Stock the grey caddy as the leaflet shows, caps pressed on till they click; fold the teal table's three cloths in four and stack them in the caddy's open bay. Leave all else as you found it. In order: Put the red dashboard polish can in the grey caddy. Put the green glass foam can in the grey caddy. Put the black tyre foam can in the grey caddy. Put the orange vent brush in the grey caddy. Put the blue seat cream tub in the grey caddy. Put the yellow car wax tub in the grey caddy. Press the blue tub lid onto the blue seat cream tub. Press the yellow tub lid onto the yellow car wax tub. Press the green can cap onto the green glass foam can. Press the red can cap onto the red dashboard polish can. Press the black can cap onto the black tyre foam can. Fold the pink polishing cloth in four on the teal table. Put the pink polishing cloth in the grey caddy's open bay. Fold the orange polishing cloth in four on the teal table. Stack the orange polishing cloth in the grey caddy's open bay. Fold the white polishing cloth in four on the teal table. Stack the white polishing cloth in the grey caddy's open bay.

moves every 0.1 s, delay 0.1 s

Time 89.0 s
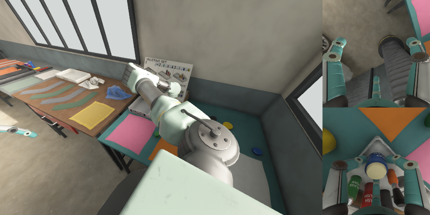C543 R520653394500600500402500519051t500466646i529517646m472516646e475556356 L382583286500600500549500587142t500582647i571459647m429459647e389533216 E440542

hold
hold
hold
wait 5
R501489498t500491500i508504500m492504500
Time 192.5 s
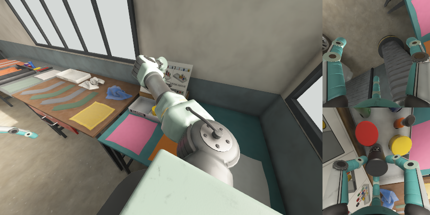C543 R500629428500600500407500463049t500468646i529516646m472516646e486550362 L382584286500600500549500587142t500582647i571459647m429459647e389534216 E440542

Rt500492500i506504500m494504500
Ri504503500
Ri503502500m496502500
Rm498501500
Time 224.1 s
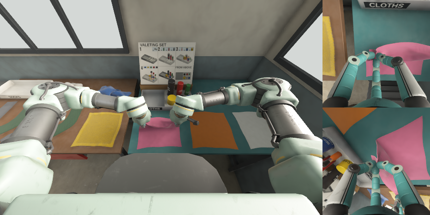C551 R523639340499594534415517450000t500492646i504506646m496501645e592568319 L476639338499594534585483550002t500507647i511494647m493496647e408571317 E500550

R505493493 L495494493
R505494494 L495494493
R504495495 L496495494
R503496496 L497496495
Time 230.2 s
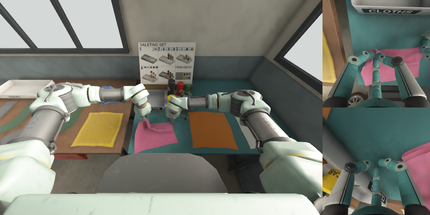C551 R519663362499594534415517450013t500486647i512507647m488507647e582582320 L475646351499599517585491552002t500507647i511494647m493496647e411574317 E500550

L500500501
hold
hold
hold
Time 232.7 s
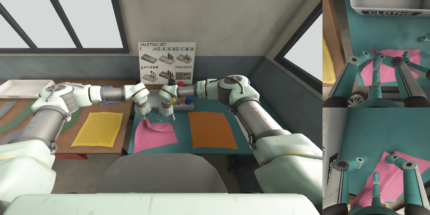C551 R508659354500600501499501400047t500469647i528516647m473516647e567570326 L475647352500599516585492552002t500507647i511494647m493496647e411575317 E500550

hold
hold
hold
R500500498500499500500
R500502498500498500500
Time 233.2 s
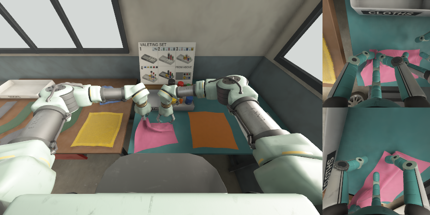C551 R508659354500600500503500400047t500469647i528516647m473516647e566571326 L475647352500599516585492552002t500507647i511494647m493496647e411575317 E500550

R500505498500497500500
R500507498500496500500
R500508498500495500500
R500507498500495500500
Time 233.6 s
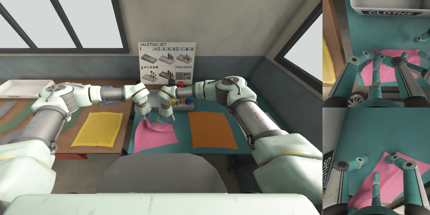C551 R508661354500600500505500400047t500469647i528516647m473516647e565572326 L475647352500599516585492552002t500507647i511494647m493496647e411575317 E500550

R500507498501495500500
R500506498501496500500
R500504498500497500500
R501503499500498500500
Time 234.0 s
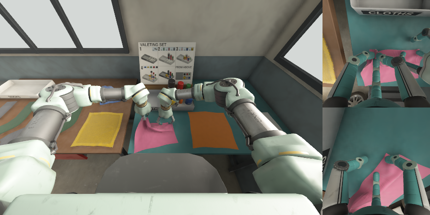C551 R508664354500600500512500401047t500469647i528516647m473516647e565573325 L475647352500599516585492552002t500507647i511494647m493496647e411575317 E500550

R501502499
R501502499500499500500
hold
hold
Ri500499500
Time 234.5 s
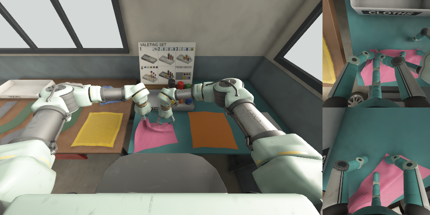C551 R508664354500600500513500401047t500469647i527516646m473516646e564574326 L475647352500599516585492552002t500507647i511494647m493496647e411575318 E500550

hold
Rt500506499i496497500m504498500
hold
Rt500505500m504498500
Rt500504500i497498500m503498500
Rt500504501i497498501m503498501
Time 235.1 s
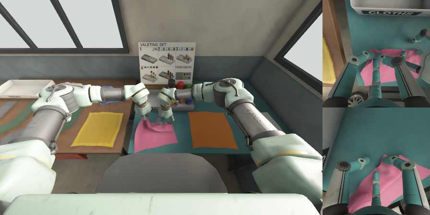C551 R508664354500600500513500401038t500474646i524514646m476514646e564574326 L475647352500599516585492552002t500507647i511494647m493496647e412575318 E500550

Rt500505500i497498501m503498501
Rt500505500i497498501m503498501
Rt500506499i496498500m504498500
Rt500505500i496498500m504498500
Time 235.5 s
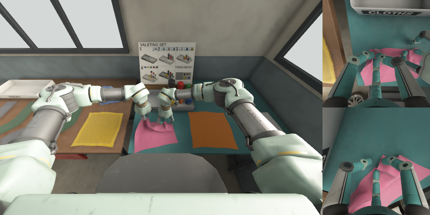C551 R507664354500600500513500401028t500480647i520511646m480512646e564574326 L475647352500599516585492552002t500507647i511494647m493496647e412575318 E500550

Rt500505500i496498500m504498500
Rt500504500m503498500
Rt500505500i497498501m503498501
Rt500505500i497498501m503498501
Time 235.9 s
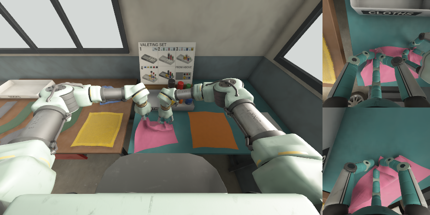C551 R508664354500600500513500401017t500486646i515509646m485509646e564574326 L475647352500599516585492552002t500507647i511494647m493496647e412575318 E500550

Rt500504500i497498501m503498501
Rt500505500i496498500m504498500
Rt500505500i496498500m504498500
Rt500505500i496498500m505498500
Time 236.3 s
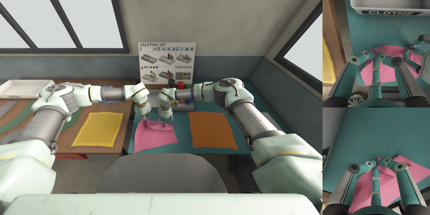C551 R507664354500600500513500401008t500492647i512507647m488506647e564574326 L475647352500599516585492552002t500507647i511494647m493496647e411575318 E500550

Rt500506500i500500499
Rt500505499i499499499m501499499
Rt500511494i487492493m513493493
Rt500519488i476486485m523486484
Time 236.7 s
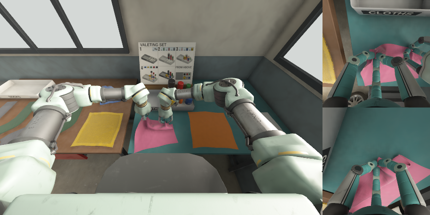C551 R507664354500600500513500401006t500495648i512507647m489507648e564573326 L475647352500599516585492552002t500507647i511494647m493496647e412575318 E500550

R502502497t500525482i470482477m530481476
Rt500524483
Ri477486481
hold
hold
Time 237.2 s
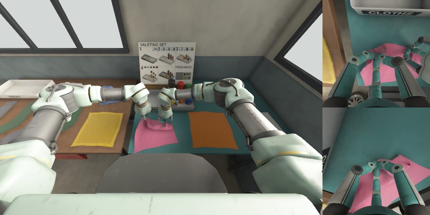C551 R507664354500600500514500401000t500496647i505503644m490507647e564574326 L475647352500599516585492552002t500507647i511494647m493496647e412575318 E500550

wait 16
R502499498
R502495498
R503491499
R504487502
R506485504
R507484506
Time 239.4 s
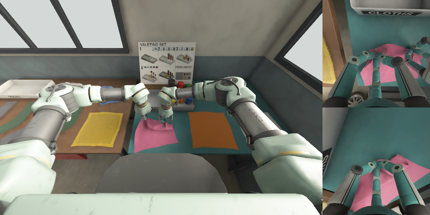C551 R508662354500600500513500401000t500496647i505503644m490507647e565572325 L475647352500599516585492552002t500507647i511494647m493496647e411575317 E500550

R507484506
R507485506
R507486506
R506488505
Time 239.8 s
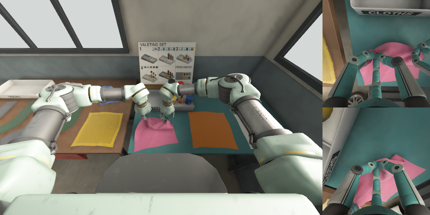C551 R510657357500600500513500401000t500496647i505503644m490507647e567569326 L475647352500599516585492552002t500507647i511494647m493496647e411575317 E500550

R505490504
R504493502
hold
R501497500
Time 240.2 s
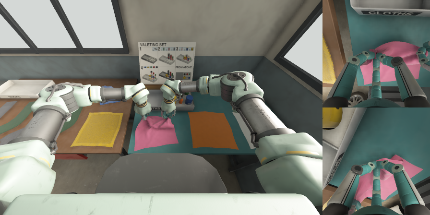C551 R512655358500600500513500401000t500496647i505503644m490507647e568567326 L475647352500599516585492552002t500507647i511494647m493496647e411575317 E500550

hold
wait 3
R502494500 L501496501499500500500
R504489501500501500500 L501492504497500500500
R506482503500502500500 L502487509495500500500
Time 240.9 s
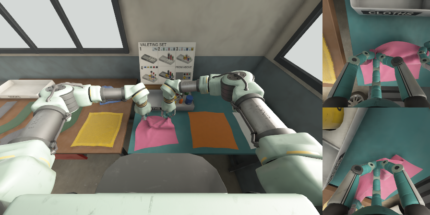C551 R512654359500600500513500401000t500496647i505503644m490507647e568566326 L475646352500599515585492552002t500507647i511494647m493496647e411574317 E500550

R507477504500503500500 L502484511494500500500
R507474504500503500500 L503482512494500500500
R508472504500503500500 L502481511494500500500
R507472504500503500500 L502479510495500500500
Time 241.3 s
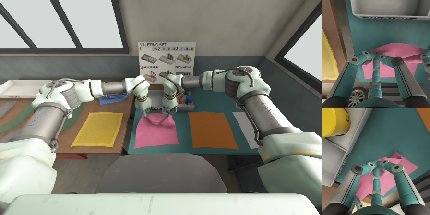C551 R514648360500600500511500401000t500496647i505503644m490507647e570562326 L476642356500600510585495552002t500507647i511494647m494496647e414571319 E500550

R507472504500503500500 L502478509496500500500
R505471503500503500500 L502478507496500500500
R505471503500503500500 L501477506
R504471503500503500500 L501477505497500500500
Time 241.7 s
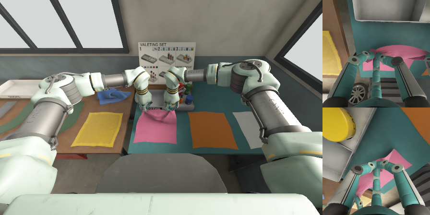C551 R516638362500600500507500400000t500496647i505503644m490507647e572556326 L476635359500600504585498552002t500507647i511494647m494496646e416567321 E500550

R504472503 L501477504
R503474502500502500500 L502479503498500500500
R503477501500502500500 L502482502498500500500
R502481501 L501485502
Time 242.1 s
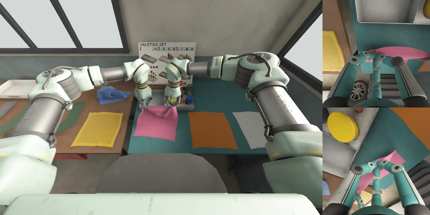C551 R517630363500600500504500400000t500496647i505503644m490507647e574551325 L477628361500600501585499552002t500507647i511494647m494496646e418562322 E500550

R502486500 L500489501499500500500
L500493500
hold
hold
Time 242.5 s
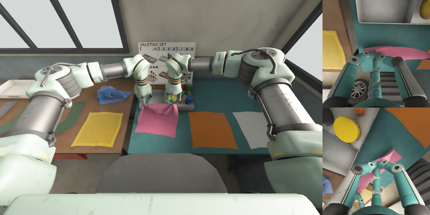C551 R518626364500600500503500400000t500496647i505503644m490507647e574548325 L477625361500600500585500552002t500507647i511494647m494496646e418559322 E500550

hold
hold
hold
R500499498
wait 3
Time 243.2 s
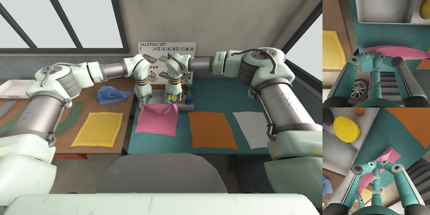C551 R518626364500600500503500400000t500496647i505503644m490507647e574548325 L477625361500600500585500552002t500507647i511494647m494496646e419559322 E500550

R500498498 L500498499
R500493498 L500494499
R500486498 L500488498
R500478499 L500481498
R501471499 L500476497
R501467499 L501472497
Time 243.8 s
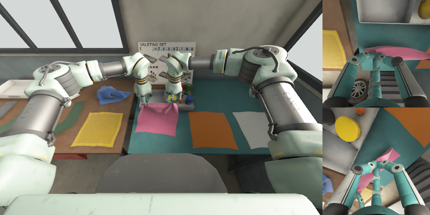C551 R517623363500600499503499400000t500496647i505503644m490507647e574546325 L477623361500600500585500552002t500507647i511494647m494496646e418558322 E500550

R501466499 L501471497
R501466499 L501471497
R501466499 L500471498
R501468499 L500474498
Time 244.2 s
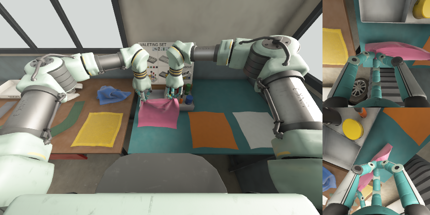C551 R518612363500600500503500400000t500496647i505503644m490507647e575539324 L477614361500600500585500552002t500507647i511494647m494496646e418552322 E500550

R500472498 L500477498
R500479498 L500482498
R500484498 L500486498
hold
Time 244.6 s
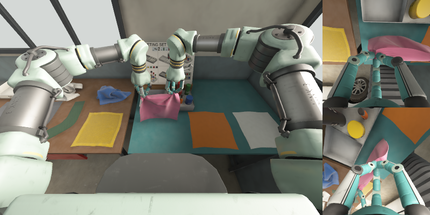C551 R518603364500600500503500400000t500496647i505503644m490507647e575534322 L477607361500600500585500552002t500507647i511494647m494496646e418547322 E500550

hold
hold
hold
hold
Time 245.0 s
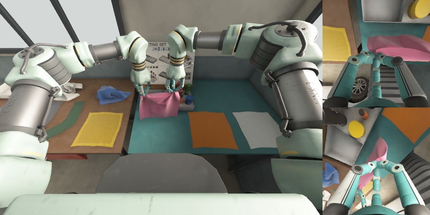C551 R518601364500600500503500400000t500496647i505503644m490507647e575532322 L477605361500600500585500552002t500507647i511494647m494496646e418546321 E500550

hold
hold
hold
hold
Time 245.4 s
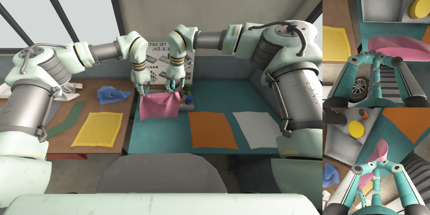C551 R518601363500600500503500400000t500496647i505503644m490507647e575532322 L477605361500600500585500552002t500507647i511494647m494496646e418546321 E500550

hold
hold
hold
hold
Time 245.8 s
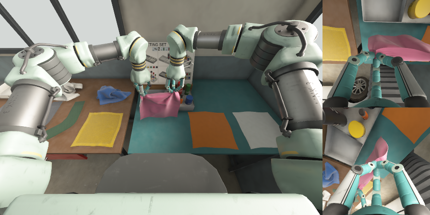C551 R518601363500600500503500400000t500496647i505503644m490507647e575532322 L477605361500600500585500552002t500507647i511494647m494496646e418546321 E500550

hold
hold
hold
hold
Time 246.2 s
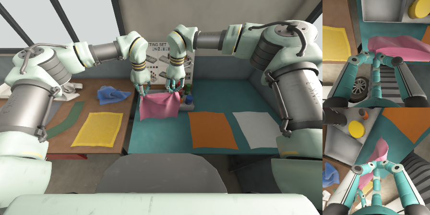C551 R518601363500600500503500400000t500496647i505503644m490507647e575532322 L477605361500600500585500552002t500507647i511494647m494496646e418546321 E500550

hold
hold
hold
hold
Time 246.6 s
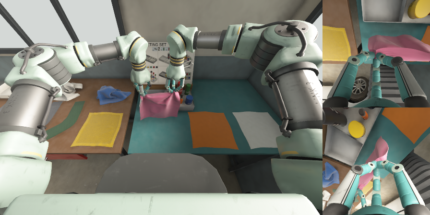C551 R518601363500600500503500400000t500496647i505503644m490507647e575532322 L477605361500600500585500552002t500507647i511494647m494496646e418546321 E500550

hold
hold
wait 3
L500499498
R501501495 L500501495
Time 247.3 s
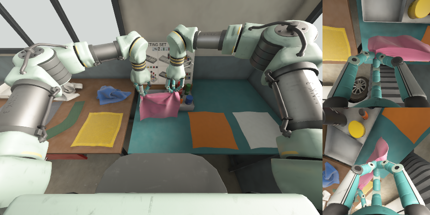C551 R518601363500600500503500400000t500496647i505503644m490507647e575532322 L477605361500600500585500552002t500507647i511494647m494496646e418546321 E500550

R501505491 L500505490
R501510486 L500509485
R501514483 L500513481
R501515480 L500515479
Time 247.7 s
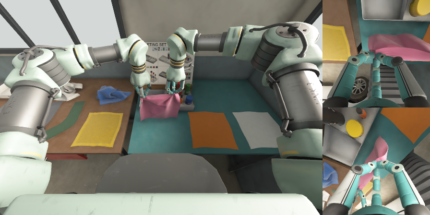C551 R518603361500600500503500400000t500496647i505503644m490507647e576533322 L477607358500600500585500552002t500507647i511494647m494496646e417547321 E500550

R500516478 L500516477
R500515477 L500515476
R501515477 L501515476
R501515477 L501515477
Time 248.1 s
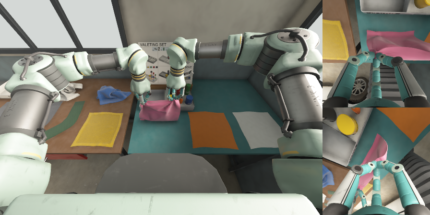C551 R518609355500600500503500400000t500496647i505503644m490507647e579536322 L477612351500600500585500552002t500507647i511494647m494496646e414551320 E500550

R501515477 L501515477
R501516478 L501515477e495517499
R501515478 L500516477
R501516478 L500516477
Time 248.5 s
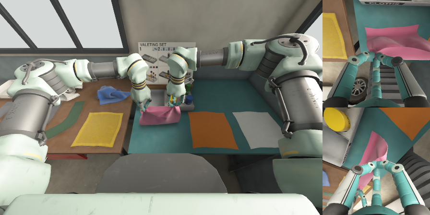C551 R518613349500600500503500400000t500496647i505503644m490507647e582538322 L477617345500600500585500552002t500507647i511494647m494496646e412555320 E500550

R500516478 L500516477
R501516478 L500516478
R501516478 L500517478
R501516479 L501517478
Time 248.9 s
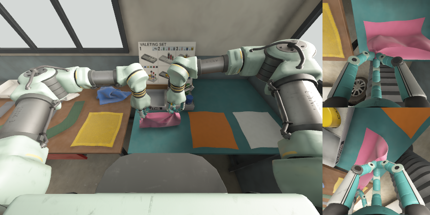C551 R518619341500600500503500400000t500496647i505503644m490507647e584542322 L477623337500600500585500552002t500507647i511494647m494496646e410559319 E500550

R501517479 L501517478
R501517479 L501517478
R501517478 L500517478
R500517478 L500517478
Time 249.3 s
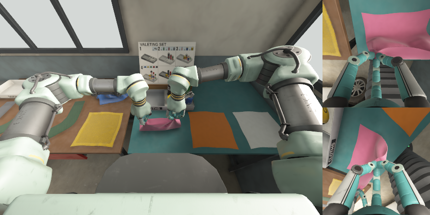C551 R519625335500600500503500400000t500496647i505503644m490507647e585545322 L477629330500600500585500552002t500507647i511494647m494496646e409564318 E500550

R500516479 L500517478
R500516479 L500517478
R501516479 L501517478
R501515480 L501515480
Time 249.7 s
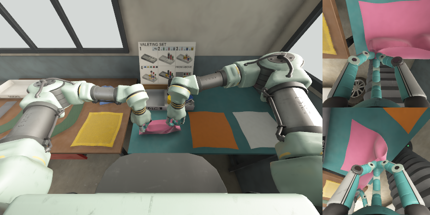C551 R519631328500600500503500400000t500496647i505503644m490507647e585549322 L477635324500600500585500552002t500507647i511494647m494496646e408568317 E500550

R501513483 L501513482
R501510487 L500510486
R500507490 L500507490
L500504494
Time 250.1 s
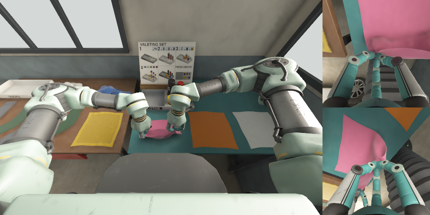C551 R519635323500600500503500400000t500496647i505503644m490507647e585553323 L478639318500600500585500552002t500507647i511494647m494496646e408572317 E500550

hold
hold
hold
R500500503 L500500502
R500502509 L499501507
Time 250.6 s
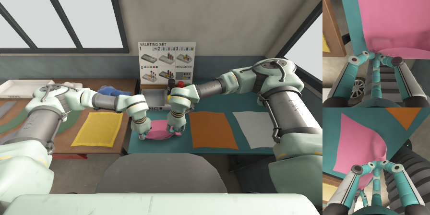C551 R519636322500600500503500400000t500496647i505503644m490507647e585554323 L478640317500600500585500552002t500507647i511494647m494496646e408574317 E500550

R499505516 L499503513
R499506521 L498504518
R499507524 L498505521
R499508525 L498506521
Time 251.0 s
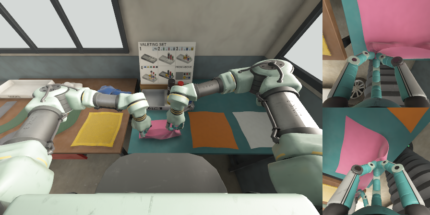C551 R519638327500600499503499400000t500496647i505503644m490507647e585555323 L477641321500600500585500552002t500507647i511494647m494496646e408574317 E500550

R499509525 L498507521
R498510525 L498508520
R498511524501500500500 L498509520
R498512524e489507503 L498510520
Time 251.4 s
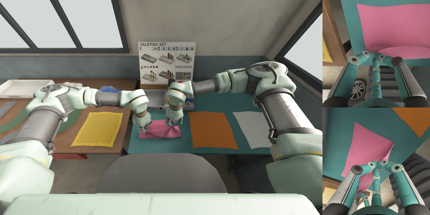C551 R518641335500600499503499400000t500496647i505503644m490507647e583557323 L477644328500600500585500552002t500507647i511494647m494496646e409574316 E500550

R499513523 L498511519
R499514522 L498512518
R499516521 L498513517
R499517520 L498514516
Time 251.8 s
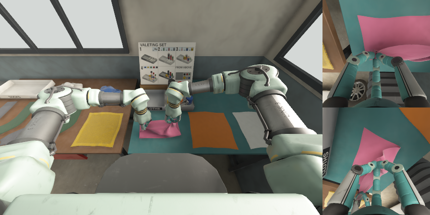C551 R518646343500600500503500400000t500496647i505503644m490507647e580560324 L476648335500600500585500552002t500507647i511494647m494496646e410576317 E500550

R499517520 L499514516
R499518519 L499515516
R499518519 L498515516
R499518519 L498515516
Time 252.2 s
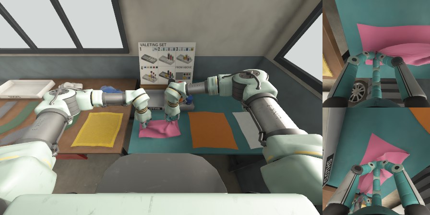C551 R517653351500600500503500400000t500496647i505503644m490507647e576564325 L475654341500600500585500552002t500507647i511494647m494496646e411578317 E500550

R499516517 L498513514
R499513515 L499511512
R499510511 L499508509
R500507508 L499506506
